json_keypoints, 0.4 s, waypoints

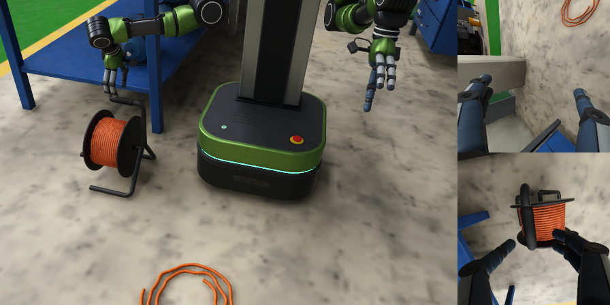R 193 -516 370, 2 0 -100, 100 -5 2, 58, tips 0 -38 145, 12 37 146, -12 37 146. L 428 280 614, 77 0 -64, -64 0 -77, 126, tips 0 75 145, 12 -74 147, -12 -74 147. Camera 1296 75 1042, -78 -13 -61, -21 98 7
{"right": {"points": [191.2, -515.7, 489.5, 154.2, -514.0, 368.8, 232.5, -518.3, 370.2], "thumb": [0.0, -38.1, 145.0], "index": [11.5, 37.4, 146.4], "middle": [-11.5, 37.4, 146.4]}, "left": {"points": [335.9, 280.0, 691.3, 380.9, 279.9, 558.2, 474.8, 280.1, 670.2], "thumb": [0.0, 75.2, 145.4], "index": [11.5, -74.1, 146.5], "middle": [-11.5, -74.1, 146.5]}}

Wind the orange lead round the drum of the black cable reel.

{"right": {"points": [186.5, -526.3, 410.2, 150.0, -524.3, 289.7, 226.3, -527.2, 290.8], "thumb": [0.0, -37.1, 145.0], "index": [11.5, 36.4, 146.4], "middle": [-11.5, 36.4, 146.4]}, "left": {"points": [335.9, 279.9, 691.2, 381.0, 279.8, 558.1, 474.8, 280.0, 670.1]}}
